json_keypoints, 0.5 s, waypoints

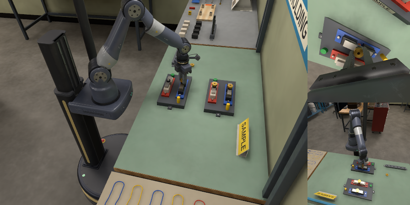R 456 220 939, 1 0 -100, 69 -73 1, 27. Base. Camera 657 -912 1816, -24 70 -67, 96 27 -6
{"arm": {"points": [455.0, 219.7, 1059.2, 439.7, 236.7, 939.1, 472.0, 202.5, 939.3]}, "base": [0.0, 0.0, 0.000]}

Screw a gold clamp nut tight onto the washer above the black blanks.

{"arm": {"points": [455.4, 219.2, 1059.6, 436.2, 240.8, 939.6, 475.3, 199.3, 939.5]}, "base": [0.0, -0.1, 0.000]}
